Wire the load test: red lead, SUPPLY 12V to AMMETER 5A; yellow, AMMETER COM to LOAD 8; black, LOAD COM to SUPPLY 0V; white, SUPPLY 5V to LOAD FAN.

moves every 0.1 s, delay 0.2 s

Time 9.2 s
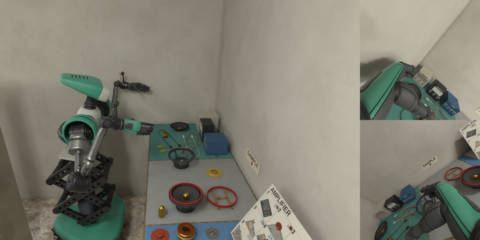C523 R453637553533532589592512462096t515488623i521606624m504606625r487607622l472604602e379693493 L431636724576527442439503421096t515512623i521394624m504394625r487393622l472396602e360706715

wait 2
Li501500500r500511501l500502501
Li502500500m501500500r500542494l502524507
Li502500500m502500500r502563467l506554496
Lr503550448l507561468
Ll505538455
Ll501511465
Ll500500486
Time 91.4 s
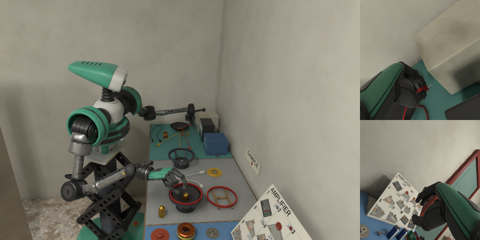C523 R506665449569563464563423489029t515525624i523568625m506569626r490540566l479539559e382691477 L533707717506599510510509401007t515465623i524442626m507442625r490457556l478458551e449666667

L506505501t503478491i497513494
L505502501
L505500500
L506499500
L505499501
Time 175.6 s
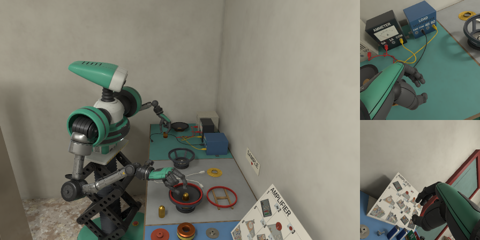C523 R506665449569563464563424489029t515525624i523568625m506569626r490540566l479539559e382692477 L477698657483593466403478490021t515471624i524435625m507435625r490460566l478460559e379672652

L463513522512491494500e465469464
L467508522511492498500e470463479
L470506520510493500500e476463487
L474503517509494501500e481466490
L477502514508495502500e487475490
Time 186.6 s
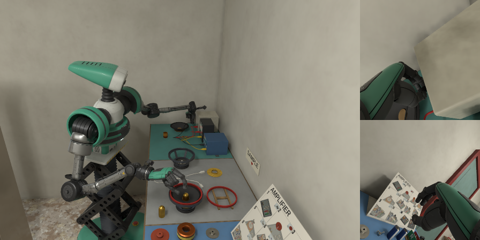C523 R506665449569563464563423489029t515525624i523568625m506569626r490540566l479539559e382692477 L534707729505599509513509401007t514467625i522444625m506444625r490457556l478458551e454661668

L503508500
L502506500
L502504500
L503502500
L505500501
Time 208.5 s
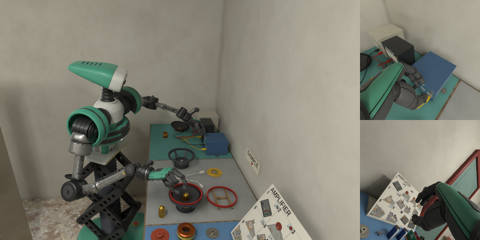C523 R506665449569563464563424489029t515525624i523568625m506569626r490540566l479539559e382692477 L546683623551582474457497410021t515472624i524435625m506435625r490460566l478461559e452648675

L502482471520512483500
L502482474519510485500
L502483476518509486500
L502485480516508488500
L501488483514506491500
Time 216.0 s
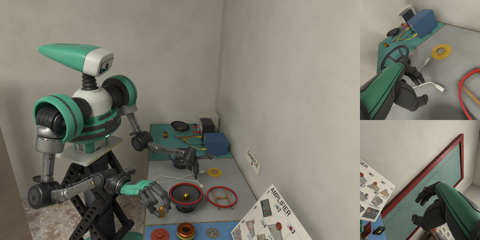C523 R490638389564563455561424480029t515525624i523568625m506569626r490540566l479539559e372665436 L529703527512599504497504400029t515475624i524432625m506431625r490460566l478461559e452663549

hold
L500500500
hold
L500500503
L504500512500498500500
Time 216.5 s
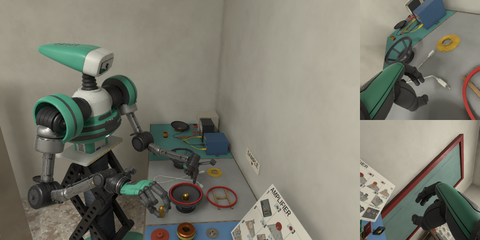C523 R490638389564563455561424480029t515525624i523568625m506569626r490540566l479539559e372665436 L527708526505600506507506400029t515475624i524432625m506431625r490460566l478461559e454660543

L508501522500496501500
L511501530499494500500e508501515
L512501534500493500500e509501518
L512501535500493500500e508500516
L512500533500494500500
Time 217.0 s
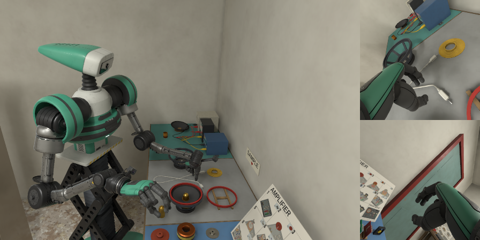C523 R490638389564563455561424480029t515525624i523568625m506569626r490540566l479539559e372665436 L530709535505600505513505401029t515475624i524432625m506431625r490460566l478461559e455661547

L510500530500495500500
L509501527500495500500
L508501523500496500500
L507500520500496500500
L504500512
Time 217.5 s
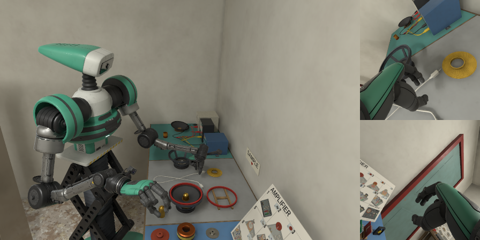C523 R490638389564563455561424480029t515525624i523568625m506569626r490540566l479539559e372665436 L535709550504600506522505403029t515475624i524432625m506431625r490460566l478461559e459660553

hold
hold
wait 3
L500500499
hold
hold
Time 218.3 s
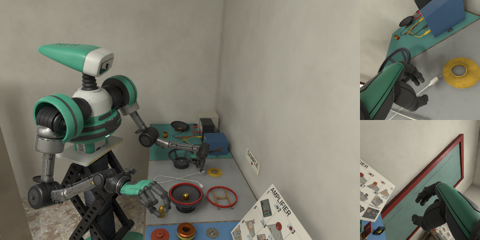C523 R490638389564563455561424480029t515525624i523568625m506569626r490540566l479539559e372665436 L537709555504600506526505403029t515475624i524432625m506431625r490460566l478461559e461660555

hold
L505504508501496500500
L510509517502492499500
L512512520501492499500
L510514517501495499500
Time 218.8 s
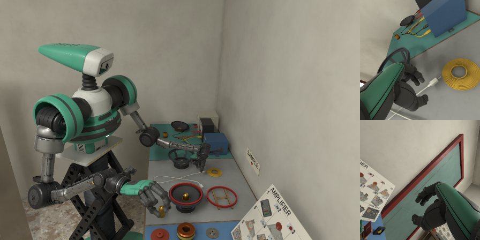C523 R490638389564563455561424480029t515525624i523568625m506569626r490540566l479539559e372665436 L538710557503600507529505405029t515475624i524432625m506431625r490460566l478461559e462659555

L506515510
L503516505500499500500
L501513501
L500510500
L499506500
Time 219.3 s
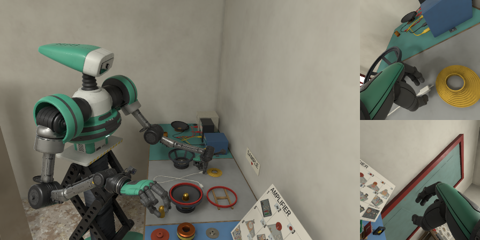C523 R490638389564563455561424480029t515525624i523568625m506569626r490540566l479539559e372665436 L542718563504600508536506407029t515475624i524432625m506431625r490460566l478461559e468655555

L500502500
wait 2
Lt501498500i500501500m500502500
Lt501496500i500504500m500505500
hold
Lt501496500i500504500m500505500
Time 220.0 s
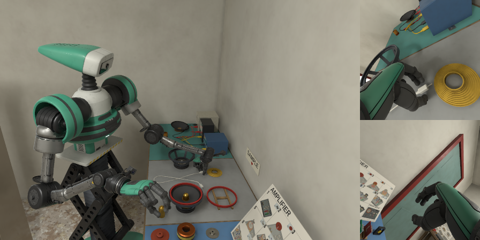C523 R490638389564563455561424480029t515525624i523568625m506569626r490540566l479539559e372665436 L542720563504600508536506407028t514475624i524432625m506431625r490460566l478461559e468654555

Lt501496500i500504500m500505500
Lt501496500i500504500m500505500
Lt501495500i500504500m500505500
Lt501494500i500504500m500505500
Lt501493500i500504500m500505500
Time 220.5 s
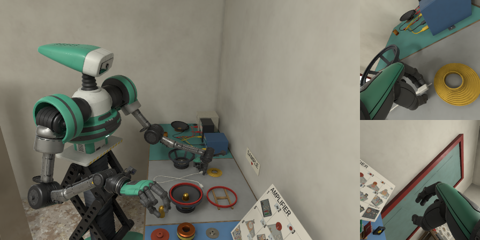C523 R490638389564563455561424480029t515525624i523568625m506569626r490540566l479539559e372665436 L542720563504600507536505407020t514473624i524437625m506439625r490460566l478461559e468654555

Lt501492499i500504500m500505500
Lt500491499i500504500m500505500
Lt500496499i500504500m500500499
Lt500495499i499500500m500502499
Lt501486496i499504498m500506497r500500499l501500499
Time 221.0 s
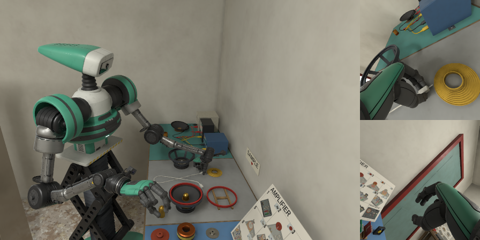C523 R490638389564563455561424480029t515525624i523568625m506569626r490540566l479539559e372665436 L542720563504600507536505407010t515470625i524444625m506445626r490460566l478461559e468654555

Lt502476492i498508496m499511495r500500497l501500497
Lt503470488i498511495m499513493
Lt503471489r500500497l501500497
Lr500500497l501499498
Lr500500497l501499498
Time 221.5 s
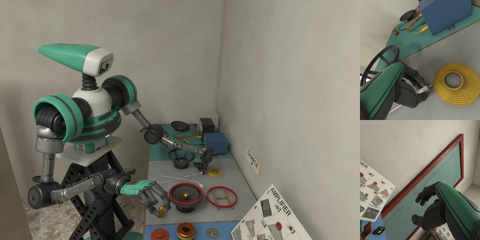C523 R490638389564563455561424480029t515525624i523568625m506569626r490540566l479539559e372665436 L542720563504600507536505407008t515468625i523445625m506446625r490460564l479461557e468654555

Lr500500497l500500498
hold
Lr500499497l500500498
hold
hold
Lr499499498l500499499
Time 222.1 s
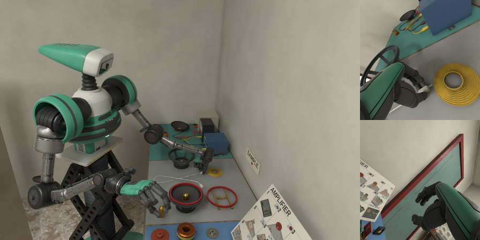C523 R490638389564563455561424480029t515525624i523568625m506569626r490540566l479539559e372665436 L542720563504600507536505407007t515468625i524445625m507446625r491459558l479460553e468654555

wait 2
Lr500498499l500499499
L499500501
L499492501
L499482502
L500472502501500499500
L501465504501502498500
L503461512501506494500
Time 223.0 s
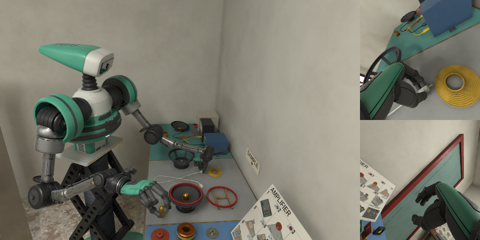C523 R490638389564563455562424480029t515525624i523568625m506569626r490540566l479539559e372665436 L542716563504600508536506407007t515468625i524445625m507446625r490457556l478458551e467655556

L504462524502510492500
L501469538505515494500e481512538
L498478549508518498500e480508546
L493488555512518503500e481504547
L490494557515515506500e482501545
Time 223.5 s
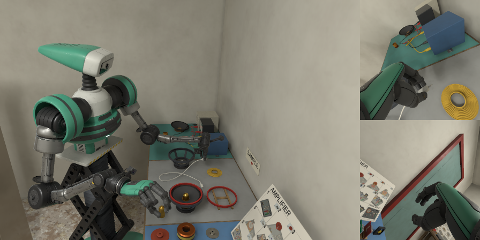C523 R490638389564563455561424480029t515525624i523568625m506569626r490540566l479539559e372665436 L544698573514598510523507403007t515468625i524445625m507446625r490457556l478458551e460661566

L487497557514512508500
L486498555511509507500
L487500548506505505500
L488502541502501503500
L487503535500499502500
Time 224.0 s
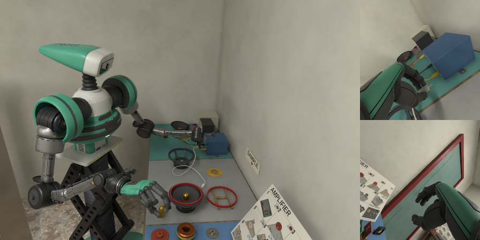C523 R490638389564563455561424480029t515525624i523568625m506569626r490540566l479539559e372665436 L539694602509595528496529404007t515468625i524445625m507446625r490457556l478458551e451661589

L486505533499499501500
L485507532497498501500
L484508533496498501500
L483509532495497500500e484496514
L483510531494496500500
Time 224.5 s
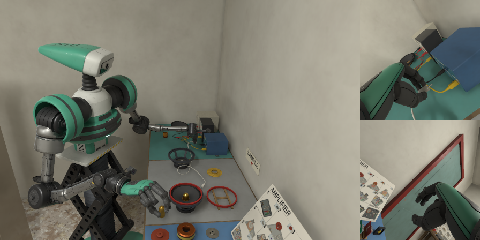C523 R490638389564563455561424480029t515525624i523568625m506569626r490540566l479539559e372665436 L532696621506596528495528404007t515468625i524445625m507446625r490457556l478458551e443660598

L482511530493495499500
L482513529493494499500
L483512526492494499500
L485510522492494500500
L490506513495496500500
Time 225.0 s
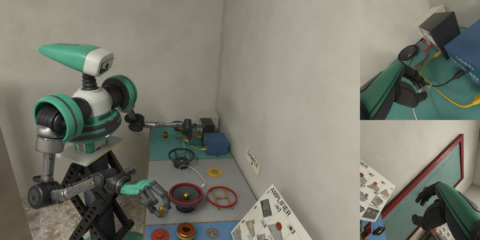C523 R490638389564563455561424480029t515525624i523568625m506569626r490540566l479539559e372665436 L523702637505598517503517401007t515468625i524445625m507446625r490457556l478458551e435658603

L496502505
hold
hold
L510502502502502499500
L520505505503503498500
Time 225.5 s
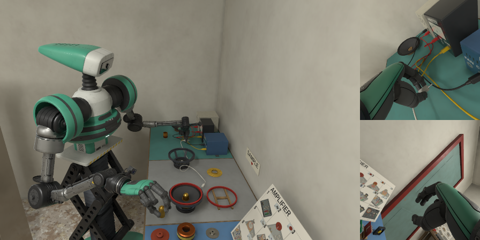C523 R490638389564563455561424480029t515525624i523568625m506569626r490540566l479539559e372665436 L519705643504599509508509401007t515468625i524445625m507446625r490457556l478458551e433658604

L526506506503504498500
L526506506501504499500
L524505506499504500500
L521504504498504501500
L519504503498503501500
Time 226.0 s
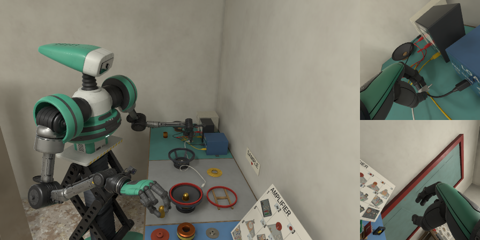C523 R490638389564563455561424480029t515525624i523568625m506569626r490540566l479539559e372665436 L528708645507599512504512401007t515468625i524445625m507446625r490457556l478458551e440657603

L516503502
L509502501499500500500
L503501500
hold
hold
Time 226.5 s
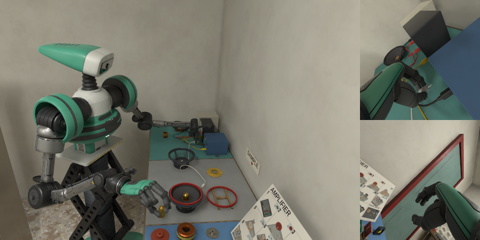C523 R490638389564563455561424480029t515525624i523568625m506569626r490540566l479539559e372665436 L537710646506599509500509400007t515468625i524445625m507446625r490457556l478458551e449655602

L505501500
L511502500
L513501500
L510501501t501473489i498510496
L507501501
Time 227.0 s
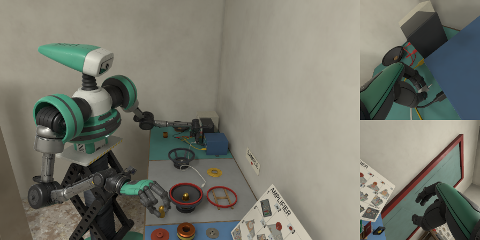C523 R490638389564563455561424480029t515525624i523568625m506569626r490540566l479539559e372665436 L540710646506599509500509400007t515468625i524445625m507446625r490457556l478458551e452654601

L506501501
L505500500
L505500500
L506500500
L506499501
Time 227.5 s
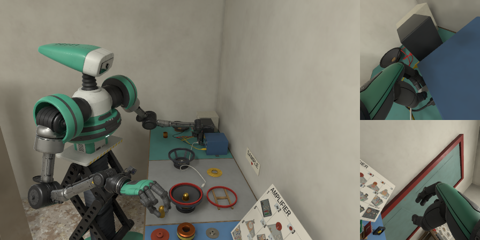C523 R490638389564563455561424480029t515525624i523568625m506569626r490540566l479539559e372665436 L543711647506599509500509400007t515468625i524445625m507446625r490457556l478458551e457652600

hold
hold
hold
L502500500500501498500t504460479i496517492m498520488r500501501l500500501
L503499499500501496500t508447463i494525486m497528481
L505499499t509446462i494526485m497528480
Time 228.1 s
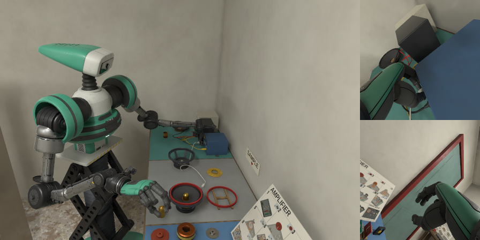C523 R490638389564563455561424480029t515525624i523568625m506569626r490540566l479539559e372665436 L545711647506599509500509400007t515468625i524445625m507446625r490457556l478458551e459651599

L506499499500500498500i494527485m498529480r500499499
L507499498l500500499
L507499497
L508499497
L509499497
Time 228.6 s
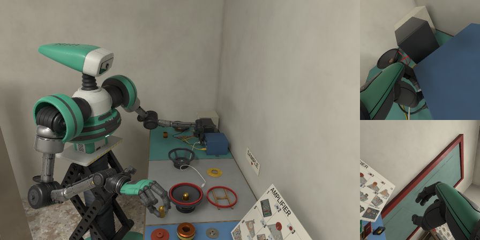C523 R490638389564563455561424480029t515525624i523568625m506569626r490540566l479539559e372665436 L547711647509599509500509400006t514466624i523445625m506446625r490457556l478458551e459652599

hold
Li494529484
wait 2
L503499499t508451469i495525487m498526483
L500499501t506457476i496521489m498523486r499499499l500499499
L499499501t504463482i497518492m499519489r499499498
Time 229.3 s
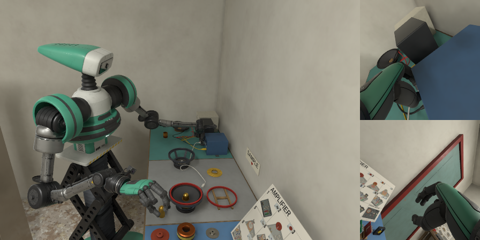C523 R490637389564563455561424480029t515525624i523568625m506569626r490540566l479539559e372665436 L547711647509599509501509400006t514466624i523444625m506446625r490457556l478458551e461651598

L499499500t502470487i498514494m499516491l500499498
L499499500500501499500t500478492i497509496m499512494r500499498l500499498e495500505
L498499499500501498500t498485496i497504499m501508497
Lt498490498i498503499m502505498r500499500l501500500
Lt498492498m500505498r500500501l501501502
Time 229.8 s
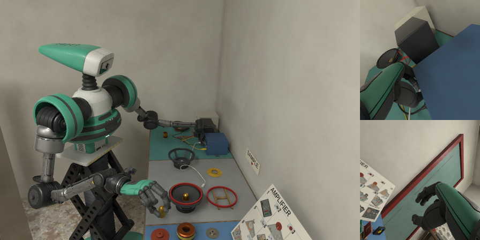C523 R490638389564563455561424480029t515525624i523568625m506569626r490540566l479539559e372665436 L547711647510599509500509400007t516467624i525444625m504446626r490456554l477457549e458652599

L498499500t497493498i499503499m499505498r500501503l501502503
Lt497494498r500502503l501502504
Lm500504498r500502504
Lr500501503l501501503
Lt498489497i499505498m500506497r500501503l501501503
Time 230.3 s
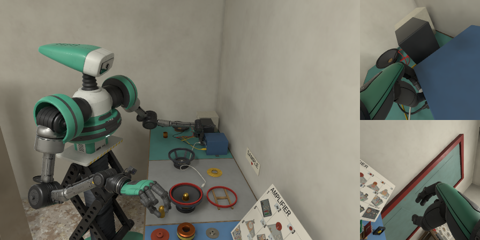C523 R490638389564563455561424480029t515525624i523568625m506569626r490540566l479539559e372665436 L547711647512599509500509400009t516468625i524443626m506445626r490457556l478459551e457652600

L500499500t501471489i497514494m498515492
L501499499t504454474i495523488m497524485l501500500
L502499499t508445461i494529483m499529479r500499498l500499498
L504499498m501528480
L506499498m498529479r500499497l500499498
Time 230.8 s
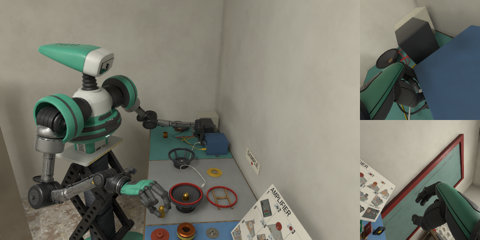C523 R490638389564563455561424480029t515525624i523568625m506569626r490540566l479539559e372665436 L547711647511599509500509400006t515467625i523444625m502447626r490459561l479460555e457652600

L508499498t507447462l500499498
L509499498i494529483r500499498
L510499498
hold
L509498497500501498500
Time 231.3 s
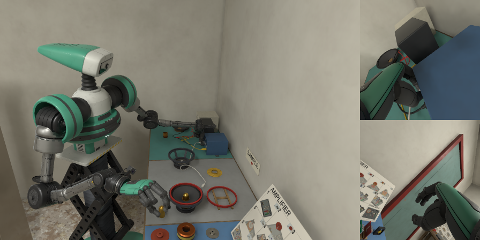C523 R490637389564563455561424480029t515525624i523568625m506569626r490540566l479539559e372665436 L547711647510599509501509400006t515466624i523444625m506446626r490457557l478458551e459651599

Lt510446461i494528484m497529480
hold
hold
L511499496
L512499496
hold
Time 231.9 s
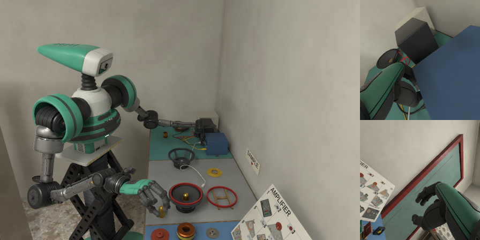C523 R489637389564563455561423480029t515525624i523568625m506569626r490540566l479539559e372665436 L547711647510599510501510400006t515466624i523444625m506446626r490457556l478458551e460651599

hold
hold
L508499497
L504498499
L501498500
L499499500
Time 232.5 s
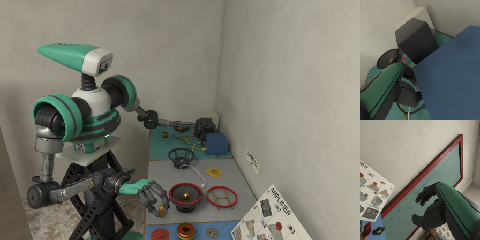C523 R489637389564563455561423480029t515525624i523568625m506569626r490540566l479539559e372665436 L547711647511599510501510400006t515466624i523444625m506446626r490457556l478458551e460651599

L499499499
hold
L500499499
hold
hold
L501499500t502468485i496515493m498516491
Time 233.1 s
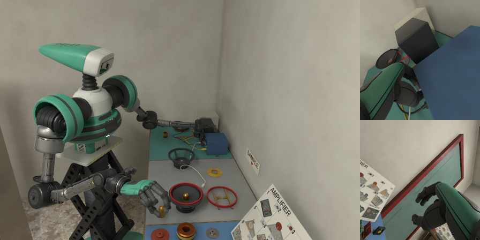C523 R490638389564563455561424480029t515525624i523568625m506569626r490540566l479539559e372665436 L547711647512599509500509400006t517466624i524444625m507446626r490457556l478458551e457652600

L501499500t499500500i500501500m500501500
L501499500t500501500i501499500m499499500
L501499500t500501500i501498500m499499500
Lt500500499i500498499m499498499
L500498500t500501499i500497499m500498499
L498490500t500505499i500491500m499489499r500501502l501502502
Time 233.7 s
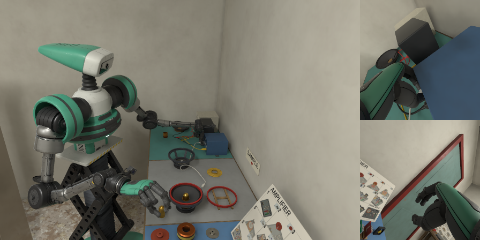C523 R490638389564563455561424480029t515525624i523568625m506569626r490540566l479539559e372665436 L547711647512599509500509400011t517469625i524442625m507444627r490457556l478458551e457652600

L495481500t499504500i500490501m500491500r500503504l501503503
L494473499500502500500t499501501i500495501m500494500r500502506l500502505
L494468498500504501500i500501500r500500504
L494462492500508502500t499498500m500501500r500500504l501500503
L494460483500511502500l501500502
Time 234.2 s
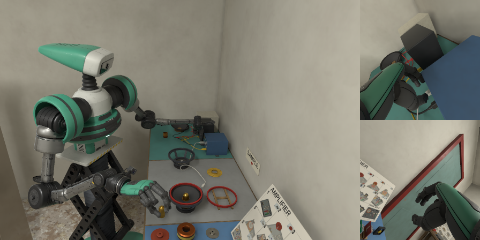C523 R490638389564563455561424480029t515525624i523568625m506569626r490540566l479539559e372665436 L545702646512599509498509400024t516473625i524433626m506434626r490459561l478461555e454652602

L494462469500513502500e483500510
L494468456500514502500r500500502l500500502e485501506
L494478444499516502500e487504500
L494487438499517502500e489507496
L494496436499517502500e492508494
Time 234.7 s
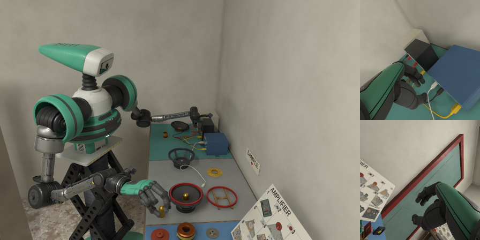C523 R490638389564563455561424480029t515525624i523568625m506569626r490540566l479539559e372665436 L542684632511599508477510403021t515471624i524435625m506435626r490460565l479461559e446653607

L495502436499516502500e495508492
L496507435499516502500e497507490
L496510435499517501500e498507489
L496513436499517501500e499507489
L496516437499517501500
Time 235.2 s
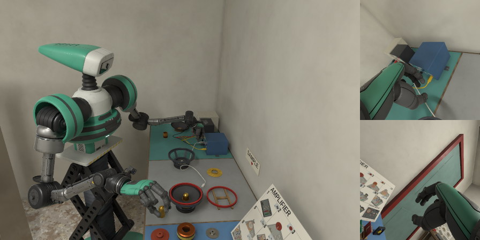C523 R490638389564563455561424480029t515525624i523568625m506569626r490540566l479539559e372665436 L539683598509599504449509414021t515471624i524435625m506435626r490459566l479461559e442656604

L496517439499517501500
L496520440499516501500
L497521444499516501500
L496521448499515501500
L496520453499513500500e503505488
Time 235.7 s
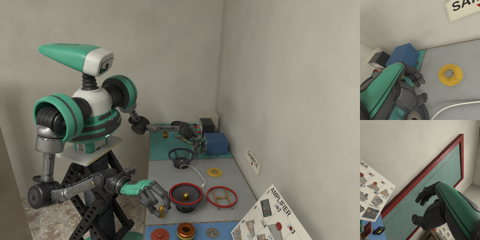C523 R490638389564563455561424480029t515525624i523568625m506569626r490540566l479539559e372665436 L536693566508600501426507433021t515471624i524435625m506435626r490459566l479461559e442660597

L496520457498512500500
L497519462499511500500
L498517466499510500500
L498516471499509500500
L498514476499507500500
